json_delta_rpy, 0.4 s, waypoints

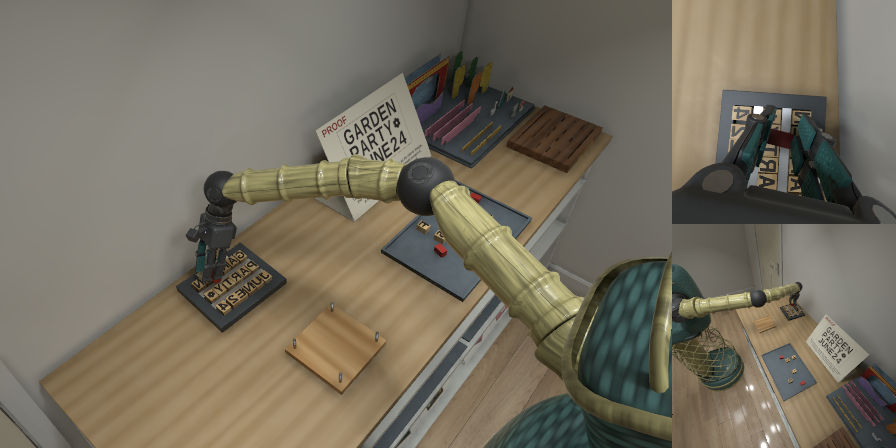R 977 -55 99, -2 36 -93, 98 -17 -9, 31. Base. Camera 124 343 1149, 50 -50 -71, -70 -71 1

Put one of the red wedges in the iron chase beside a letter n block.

{"arm": {"position": {"x": 25.8, "y": 48.6, "z": -17.0}, "rotation": {"roll": 3.2, "pitch": -4.6, "yaw": 9.5}, "grip": 0.20}}
